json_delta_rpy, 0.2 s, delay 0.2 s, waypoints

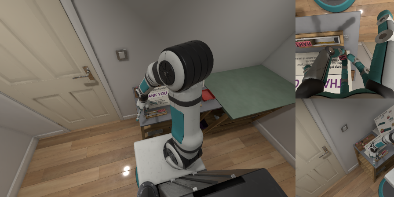R 440 102 96, 6 -2 -100, 84 53 4, 15, tips 0 -15 146, 105 -35 135, 9 12 146, -10 13 146, -109 -35 133. Base. Camera 14 170 818, 59 -14 -80, -23 -97 0

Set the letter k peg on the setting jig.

{"arm": {"position": {"x": -46.4, "y": 21.1, "z": -50.0}, "rotation": {"roll": 0.1, "pitch": 0.1, "yaw": 36.0}, "grip": 0.08, "thumb": {"thumb_x": 0.0, "thumb_y": 1.4, "thumb_z": -0.7}, "index": {"index_x": 0.0, "index_y": -0.1, "index_z": -0.1}, "middle": {"middle_x": -0.7, "middle_y": -0.2, "middle_z": -0.3}, "ring": {"ring_x": 1.1, "ring_y": -1.7, "ring_z": -0.9}, "little": {"little_x": -0.2, "little_y": -0.4, "little_z": -0.2}}, "base": {"forward": 0.1, "left": 0.0, "turn_left": 0.0}}
